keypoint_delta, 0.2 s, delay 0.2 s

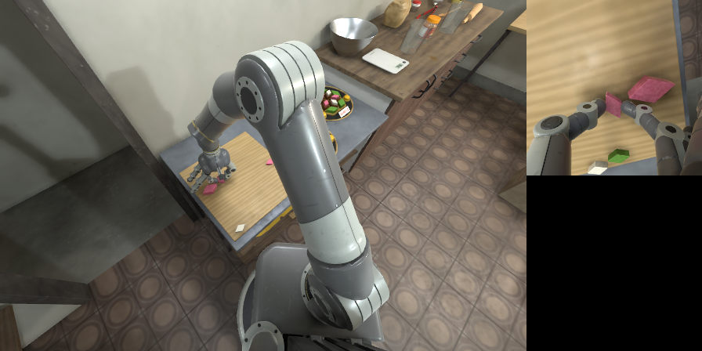R -180 739 458, -2 100 0, -94 -2 -35, 20, tips 0 -24 176, 30 119 162, 0 20 178, -30 117 164. Camera 783, 0 84 54, 100 0 0

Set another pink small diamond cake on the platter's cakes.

R529455520486500495513500505t500502500i500496503m500497499r500500500
